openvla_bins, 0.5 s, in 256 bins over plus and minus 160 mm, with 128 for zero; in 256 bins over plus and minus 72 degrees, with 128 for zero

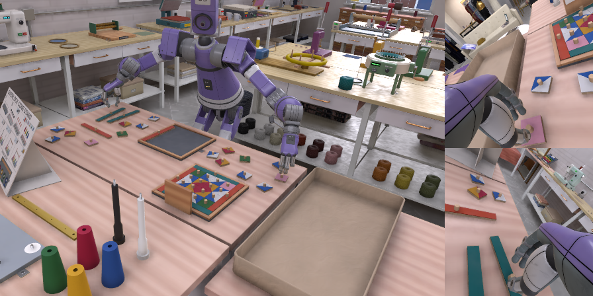R -567 -227 1889, -6 88 46, -96 7 -27, 23, tips 15 27 125, 24 66 125, 7 66 126, -10 41 66. L 241 79 1453, -6 89 46, 12 -45 88, 23, tips 15 -28 125, 24 -66 126, 6 -66 125, -10 -40 67. Base. Camera 777, 7 -88 -46

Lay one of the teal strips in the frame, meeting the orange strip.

120 135 138 128 131 129 63 128 128 128 128 128 128 128 128 128 128 128 128 128 128 128 128 128 128 62 128 128 128 128 128 128 128 128 128 128 128 128 128 128 128
